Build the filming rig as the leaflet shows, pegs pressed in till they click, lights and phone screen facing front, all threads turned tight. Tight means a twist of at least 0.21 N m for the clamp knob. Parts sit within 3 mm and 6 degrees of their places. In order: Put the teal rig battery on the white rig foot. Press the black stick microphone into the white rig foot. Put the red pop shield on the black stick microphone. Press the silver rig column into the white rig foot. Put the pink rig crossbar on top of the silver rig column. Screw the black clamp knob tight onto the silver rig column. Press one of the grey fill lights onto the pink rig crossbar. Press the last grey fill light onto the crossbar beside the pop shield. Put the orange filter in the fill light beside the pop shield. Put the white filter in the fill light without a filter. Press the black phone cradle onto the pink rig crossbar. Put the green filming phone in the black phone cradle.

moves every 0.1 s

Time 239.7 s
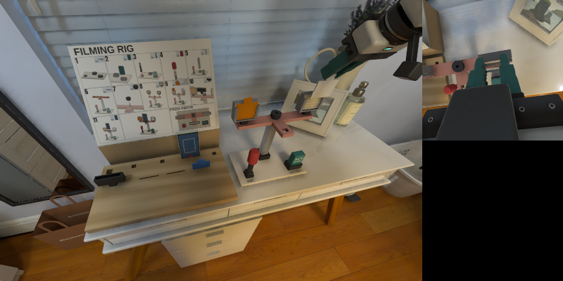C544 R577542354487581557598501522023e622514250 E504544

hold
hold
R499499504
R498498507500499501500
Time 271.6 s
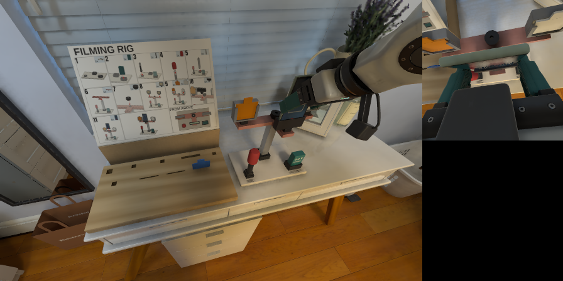C544 R554554337486577563597500522070e624514246 E504544

R499493501497501499500
R499497501
R499505500499500500500
hold
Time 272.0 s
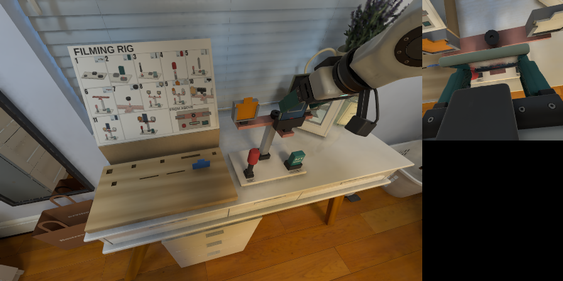C544 R553554337486578561598500522070e623513247 E504544

hold
hold
R500501500500500500515
hold
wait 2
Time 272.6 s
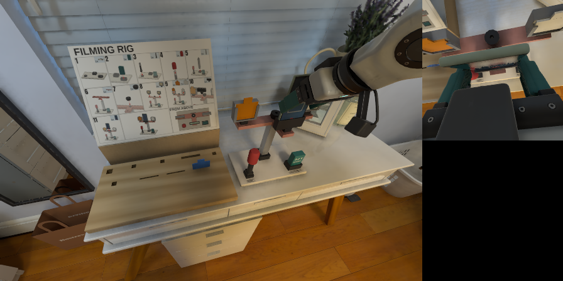C544 R553554337487578561598500522070e623514247 E504544

hold
hold
hold
hold
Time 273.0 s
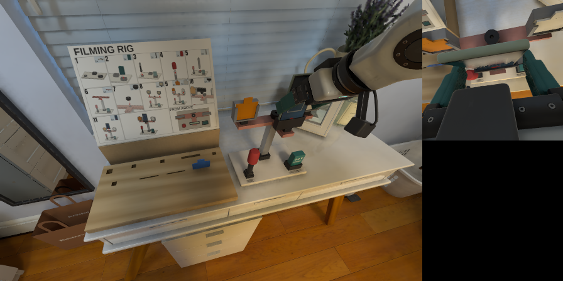C544 R553555337486578561598500522085e623514247 E504544

R501495495
R503487487
R506477478
R507470470
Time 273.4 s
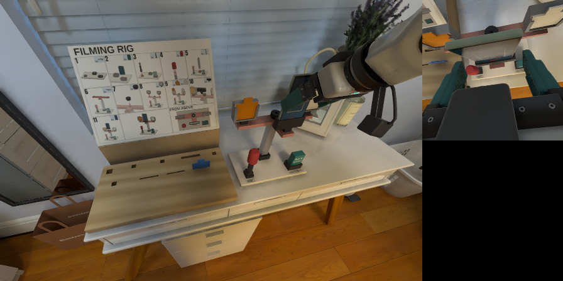C544 R554551333486578561598500522085e625511243 E504544

R508465466
R508464465
R507469469
R505476476
